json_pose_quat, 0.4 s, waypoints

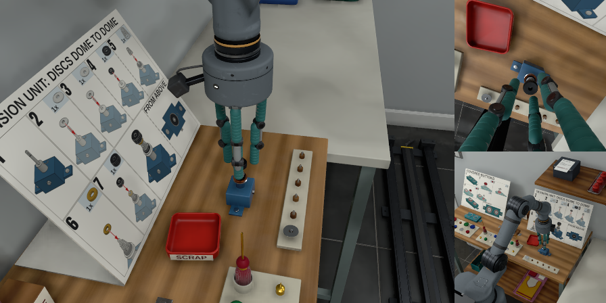R 609 -48 90, 0 0 -100, 91 -41 0, 37. Camera 494 448 529, 21 -74 -63, -97 -23 -4
{"arm": {"position": [0.609, -0.048, 0.090], "rotation": [0.000, -0.841, -0.542, -0.002], "gripper": 0.037}}

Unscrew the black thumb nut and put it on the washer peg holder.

{"arm": {"rotation": [0.001, -0.840, -0.543, -0.001], "gripper": 0.028}}
